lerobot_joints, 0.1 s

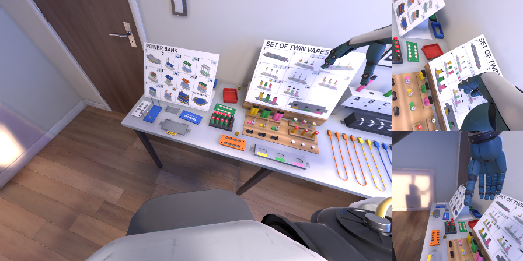R joints 42 72 99 81 -102 -6, 425 -516 372, -10 -7 -99, 95 29 -11, 96, tips 15 -12 123, 21 106 124, 4 106 125, -13 107 122, -28 104 102. Torso joints 348. Base. Head -6 54. Camera 80 -15 637, 56 -6 -83, -11 -99 0
{"j1.pos": 42.4, "j2.pos": 72.3, "j3.pos": 98.9, "j4.pos": 80.6, "j5.pos": -102.0, "j6.pos": -6.1, "grip.pos": 100, "thumb_x.pos": 14.9, "thumb_y.pos": -12.0, "thumb_z.pos": 123.1, "index_x.pos": 21.1, "index_y.pos": 105.6, "index_z.pos": 124.2, "middle_x.pos": 4.0, "middle_y.pos": 106.3, "middle_z.pos": 125.3, "ring_x.pos": -12.5, "ring_y.pos": 106.7, "ring_z.pos": 121.6, "little_x.pos": -28.1, "little_y.pos": 104.4, "little_z.pos": 102.2, "t1.pos": 347.5, "forward.pos": 0.0, "left.pos": 0.0, "turn_left.pos": 0.0, "pan.pos": -6.4, "tilt.pos": 53.8}

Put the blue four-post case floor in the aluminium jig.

{"j1.pos": 39.8, "j2.pos": 63.1, "j3.pos": 101.0, "j4.pos": 74.5, "j5.pos": -102.1, "j6.pos": -8.8, "grip.pos": 100, "thumb_x.pos": 14.9, "thumb_y.pos": -12.0, "thumb_z.pos": 123.1, "index_x.pos": 21.1, "index_y.pos": 105.6, "index_z.pos": 124.3, "middle_x.pos": 3.9, "middle_y.pos": 106.3, "middle_z.pos": 125.3, "ring_x.pos": -12.6, "ring_y.pos": 106.7, "ring_z.pos": 121.6, "little_x.pos": -28.2, "little_y.pos": 104.3, "little_z.pos": 102.2, "t1.pos": 347.5, "forward.pos": 0.0, "left.pos": 0.0, "turn_left.pos": 0.0, "pan.pos": -6.4, "tilt.pos": 53.8}
